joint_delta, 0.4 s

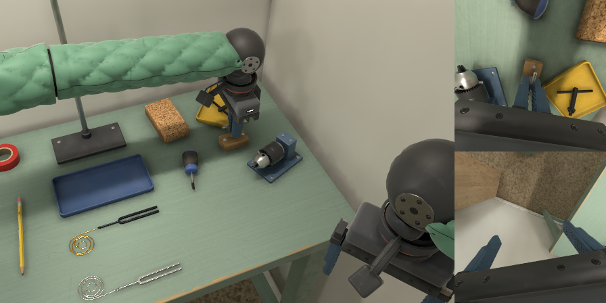R joints 80 46 -79 124 -94 97 -103, 627 -133 242, 0 0 -100, 0 100 0, 110. L joints 72 34 -80 72 75 -84 2, 944 242 45, 0 1 -100, 58 82 1, 7. Torso joints 732. Camera 281 -93 798, 59 31 -74, 51 -86 5

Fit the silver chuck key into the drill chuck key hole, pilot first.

L506503504508503490503493
